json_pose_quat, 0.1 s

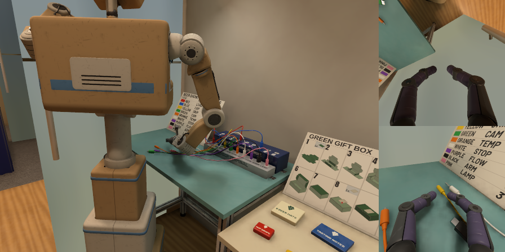R 419 -191 877, 93 21 -30, 22 -98 0, 21, tips 0 -19 146, 0 18 147. L 341 199 1130, 33 10 -94, -27 96 1, 20, tips 0 18 146, 0 -18 147. Base. Camera -833 -297 1352, 96 2 -29, 3 -100 3
{"right": {"position": [0.419, -0.191, 0.877], "rotation": [0.063, -0.800, -0.089, -0.590], "gripper": 0.021, "thumb": [0.000, -0.019, 0.146], "index": [0.000, 0.018, 0.147]}, "left": {"position": [0.341, 0.199, 1.130], "rotation": [0.171, -0.134, 0.976, 0.026], "gripper": 0.020, "thumb": [0.000, 0.018, 0.146], "index": [0.000, -0.018, 0.147]}, "base": [0.000, 0.000, 0.000]}

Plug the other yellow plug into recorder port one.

{"right": {"position": [0.442, -0.187, 0.870], "rotation": [0.074, -0.796, -0.102, -0.592], "index": [0.000, 0.019, 0.147]}, "left": {"position": [0.342, 0.199, 1.130], "gripper": 0.021, "thumb": [0.000, 0.019, 0.146], "index": [0.000, -0.019, 0.146]}}
